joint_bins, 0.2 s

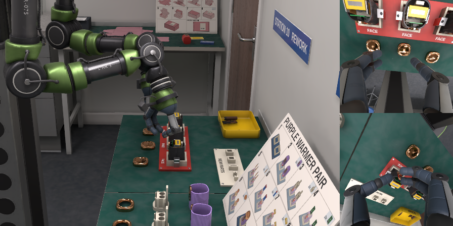R joints -23 -14 113 -32 -85 -112, 385 -145 117, -6 6 -100, -69 72 9, 13, tips 0 -15 129, 12 15 131, -12 15 131. L joints -25 -15 110 35 -78 114, 343 34 101, 0 2 -100, 2 -100 -2, 62, tips 0 40 146, 12 -39 147, -12 -38 147. Torso joints 741. Base. Camera 410 -1378 706, 0 92 -39, 100 1 1

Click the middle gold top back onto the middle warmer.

134 109 141 146 166 75 27 128 128 128 128 128 128 128 128 128 121 130 113 129 142 124 125 128 128 128 128 128 128 128 128 128 128 128 128 128
